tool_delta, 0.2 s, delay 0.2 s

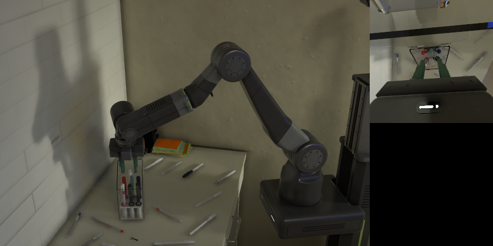R -197 784 1301, -1 98 20, 100 0 3, 32. Base. Camera 977, 0 43 90, 100 1 0

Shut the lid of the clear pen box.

R515499416499480501500 B500500500
